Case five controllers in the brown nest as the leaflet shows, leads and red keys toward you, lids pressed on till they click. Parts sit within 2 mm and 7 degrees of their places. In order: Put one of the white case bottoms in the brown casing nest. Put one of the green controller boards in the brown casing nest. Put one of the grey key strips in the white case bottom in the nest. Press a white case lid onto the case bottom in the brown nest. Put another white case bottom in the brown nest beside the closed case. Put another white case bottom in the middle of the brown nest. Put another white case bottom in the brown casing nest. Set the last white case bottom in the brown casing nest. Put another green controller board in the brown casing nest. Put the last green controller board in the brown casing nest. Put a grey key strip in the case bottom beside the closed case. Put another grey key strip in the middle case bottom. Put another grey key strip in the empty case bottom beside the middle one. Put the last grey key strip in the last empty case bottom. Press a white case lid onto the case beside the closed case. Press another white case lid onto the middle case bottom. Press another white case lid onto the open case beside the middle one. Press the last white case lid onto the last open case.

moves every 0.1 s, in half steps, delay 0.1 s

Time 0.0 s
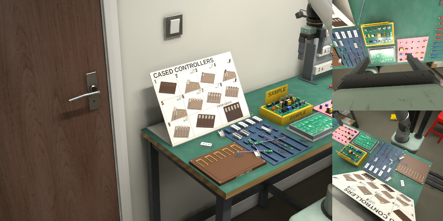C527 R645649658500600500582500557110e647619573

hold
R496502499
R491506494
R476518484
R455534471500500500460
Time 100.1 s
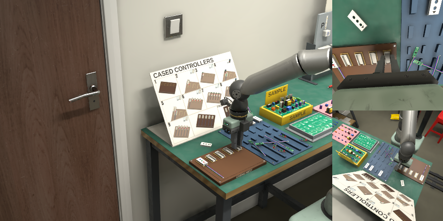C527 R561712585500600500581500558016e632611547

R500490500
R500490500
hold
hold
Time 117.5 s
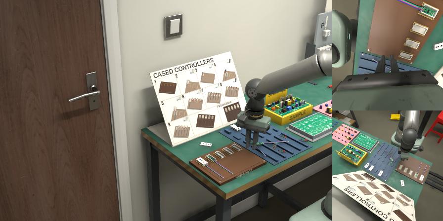C527 R575707577499600499420500560013e642608533

R575494571501596503500
R562498559502582501500
R549500545500562500500
R530506527500536500500
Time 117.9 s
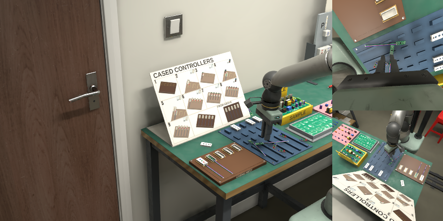C527 R590706591496600500475499597013e647608530

R515512512503516499500
R503512503501506498500
R500508500
hold
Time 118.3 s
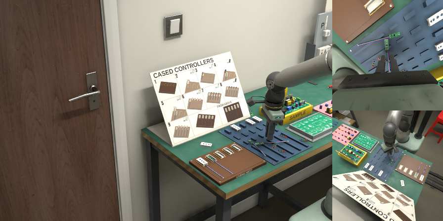C527 R593708594497600501488499599013e647608531

hold
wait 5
R500504500
R500508500
R500512500
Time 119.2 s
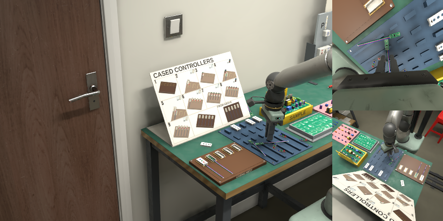C527 R593709594497600501488499599013e646608531

R500516500502500501500
R500518500
R500518500
R499514502
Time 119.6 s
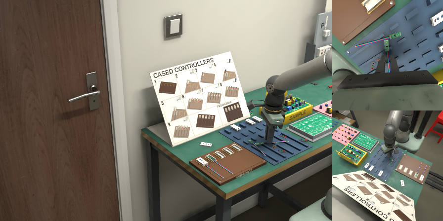C527 R593712594497600502488498599013e646608532

R500508500
R500504500
hold
R500502500500500500487
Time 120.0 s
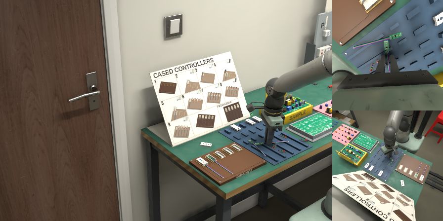C527 R593714594497600502488498599013e645608534

hold
hold
hold
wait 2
R499494502
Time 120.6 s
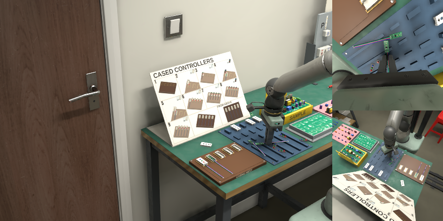C527 R593714594497600502488498599006e645608533

R500486500
R495480496500504500500
R485480490498510499500
R458486475498528499500
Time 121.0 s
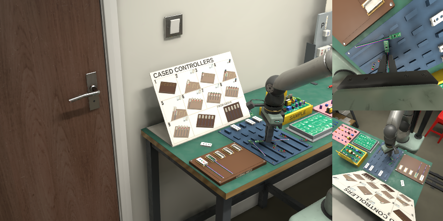C527 R593711593497600502489498599006e646608532

R431492457499548502500
R408496444499562502500
R397496435499572502500
R394496432499576502500
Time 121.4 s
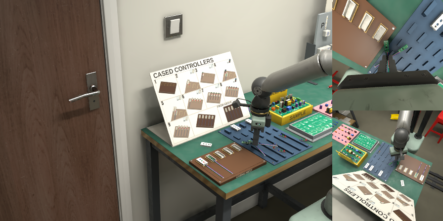C527 R576709583497600503529498596006e643608533

R396496433499574502500
R403498440499568504500
R419502450499558504500
R450508469499536502500
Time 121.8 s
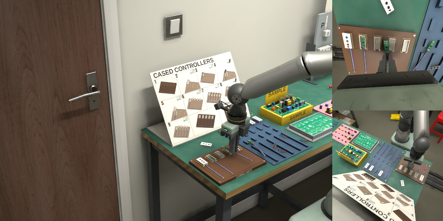C527 R554708569498600504574499567006e633610539

R476512484499518502500
R493510495
R498508499
R501506503
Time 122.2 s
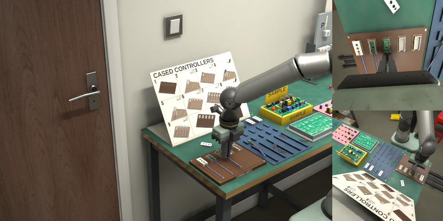C527 R549710566497600504582500558006e628611542

hold
hold
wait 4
R501500498501502498500
R501502498501502496500
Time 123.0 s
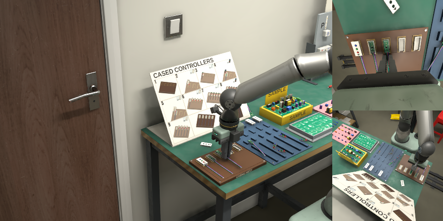C527 R549711566497600504582500558006e628611542

R500508500
R500512500
R501510498
R500506500
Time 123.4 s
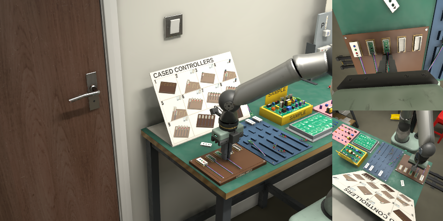C527 R549713566499600504582498557006e627612543

R500504500
hold
hold
R498500499500500500510
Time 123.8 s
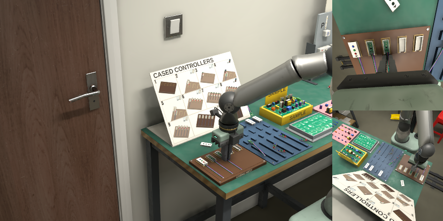C527 R549713566499600504582498557006e627612543

hold
hold
hold
hold
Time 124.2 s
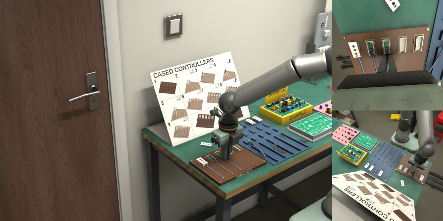C527 R549713566499600504582498557010e626612543

hold
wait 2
R500494500
R502486501
R507482505498502499500
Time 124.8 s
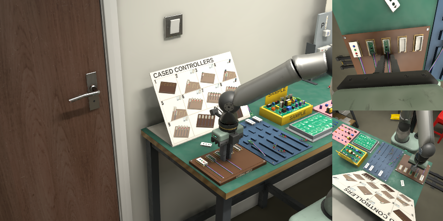C527 R549712566499600504582499557016e627612543

R516480513496506500497
R544484535492514503500
R573488555489520506500
R589490568486524509500
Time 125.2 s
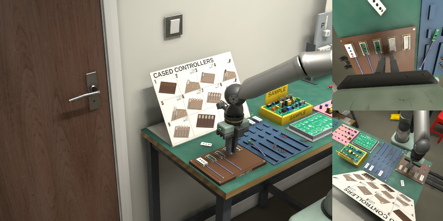C527 R556709571497600500586502550013e631611541

R592490571483526510500
R589492568485526511500
R581496562487522510500
R553502540491514505500
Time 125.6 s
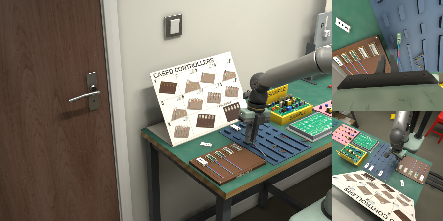C527 R574707585489599491593514534013e641609537

R524510520496508500500
R507512505
R502508501500500500500
R498504499
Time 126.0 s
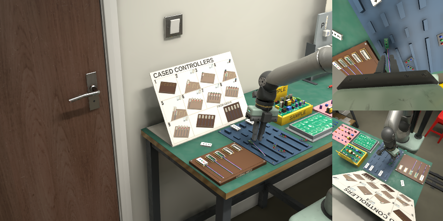C527 R581708590485598487595518526013e642609537

hold
hold
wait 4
R500504500
R500506500
